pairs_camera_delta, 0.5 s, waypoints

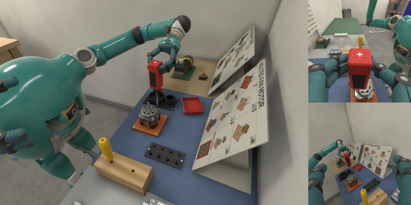R -240 9 279, 82 -35 46, 56 63 -53, 126, tips 0 -75 146, 12 74 147, -12 74 147. L 9 -132 609, -46 82 -33, -84 -30 44, 35, tips 0 26 145, 12 -26 146, -12 -26 146. Base. Camera 1387, -6 -75 -66

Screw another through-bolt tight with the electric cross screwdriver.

R: position x=-1 y=+0 z=+0 rotation rx=-0.1 ry=+0.0 rz=+0.1 | L: position x=+3 y=+13 z=+13 rotation rx=-0.2 ry=-0.2 rz=-0.3 grip=-15 thumb thumb_x=+0 thumb_y=-32 thumb_z=-15 index index_x=+0 index_y=+24 index_z=-8 middle middle_x=+0 middle_y=+26 middle_z=-9 | base forward=+0 left=+1 turn_left=+0.0
